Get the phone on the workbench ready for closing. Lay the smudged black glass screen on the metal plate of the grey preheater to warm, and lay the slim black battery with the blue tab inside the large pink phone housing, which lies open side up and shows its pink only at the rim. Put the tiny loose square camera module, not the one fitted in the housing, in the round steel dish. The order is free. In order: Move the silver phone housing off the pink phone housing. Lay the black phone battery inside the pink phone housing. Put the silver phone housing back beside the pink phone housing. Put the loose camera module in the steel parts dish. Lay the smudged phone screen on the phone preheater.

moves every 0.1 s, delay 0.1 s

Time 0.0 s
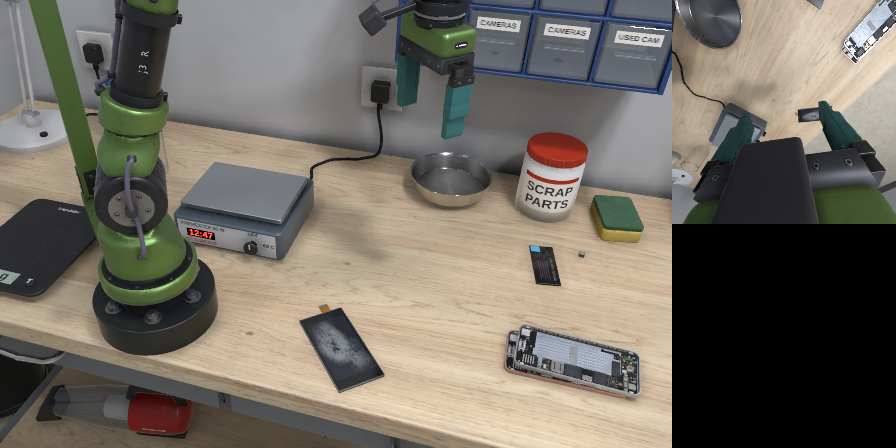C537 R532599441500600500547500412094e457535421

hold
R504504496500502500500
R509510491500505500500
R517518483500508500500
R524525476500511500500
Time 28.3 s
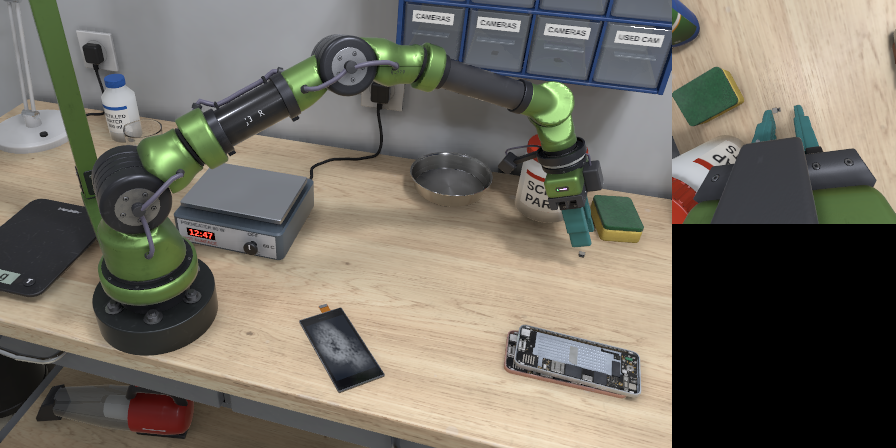C537 R599653444538591483459500409029e503580442

hold
hold
R504507500500500500497
R508515501500501500495
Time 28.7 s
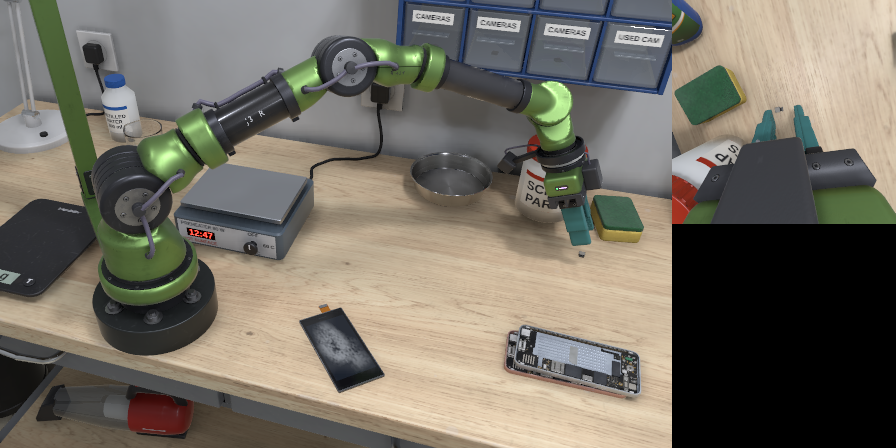C537 R599653445539591483459500409029e503581443

R508519502
R508517502
R507514501
R505510501
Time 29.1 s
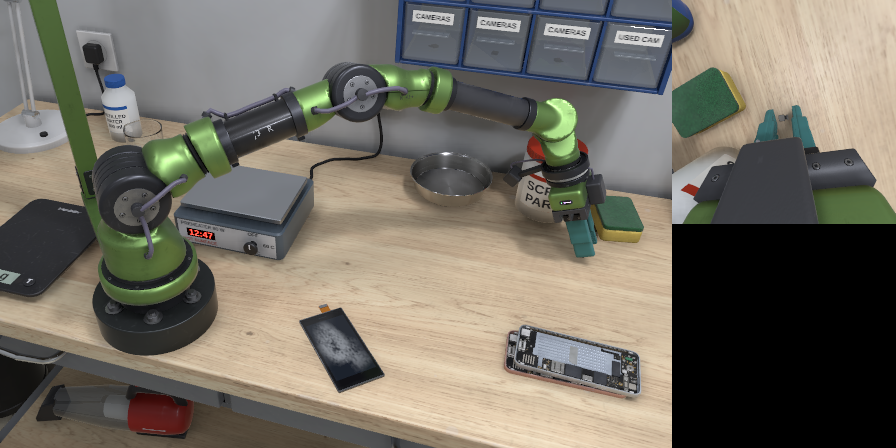C537 R603661446538591482459500409024e506590442

R502505501
hold
R500500500500499500496
hold
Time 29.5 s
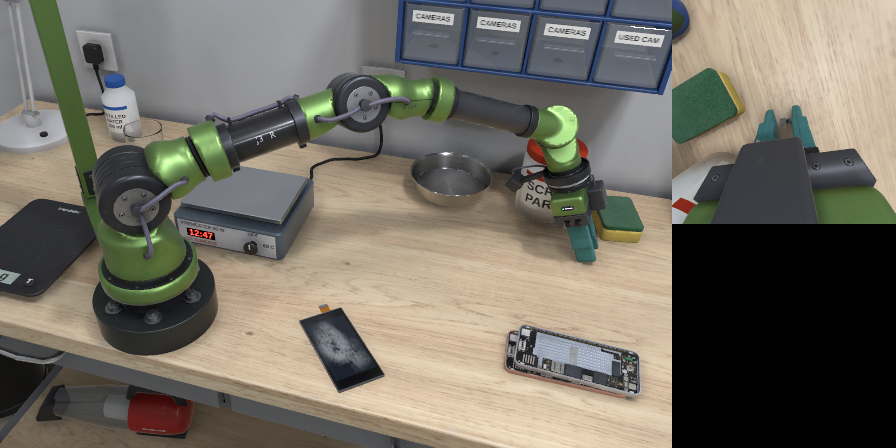C537 R604663446538591483459500409024e507593442

hold
hold
hold
hold
R500500500500500500496
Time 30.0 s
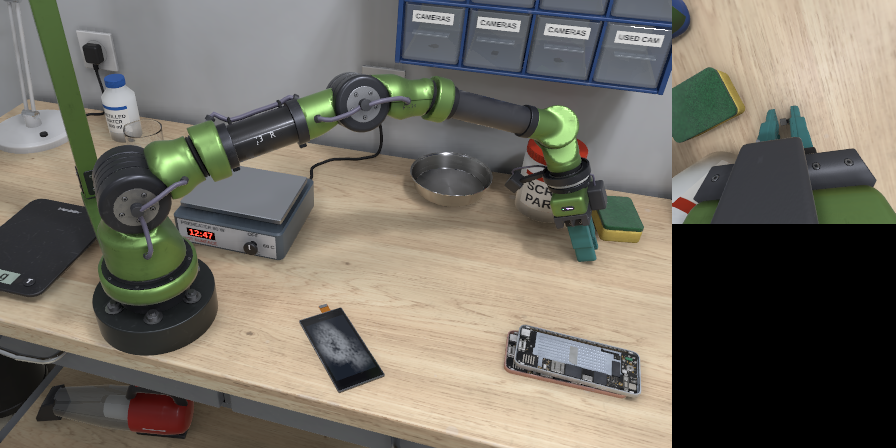C537 R604663446538591483459500409020e507593442

hold
R500500500500500500496
hold
R500500500500500500496
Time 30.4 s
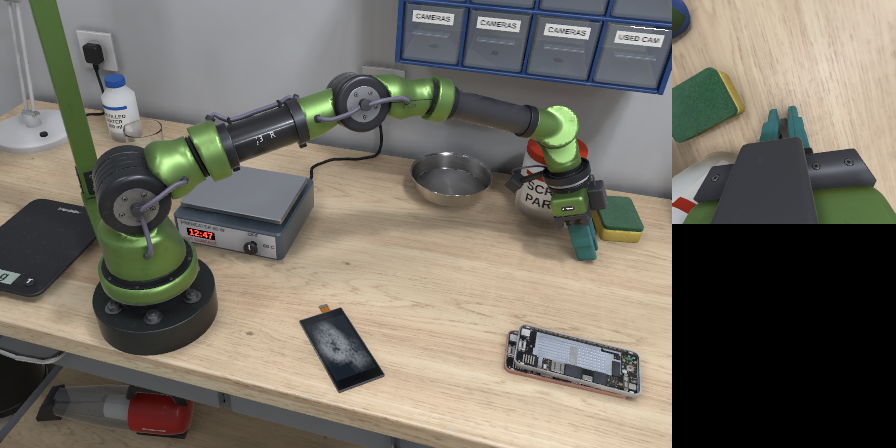C537 R604663446538591483459500409015e507593442

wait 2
R495490499
R489480499500499500500
R479475502500493499500
R469475505499487498500
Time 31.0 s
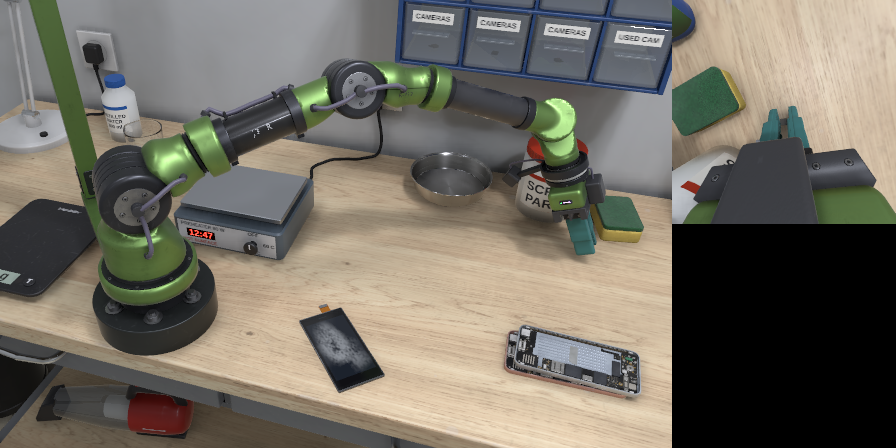C537 R602658446539591483460500408014e505586442

R461478511499481498500
R455484516499474498500
R451489522500469497500
R451491530500466496500
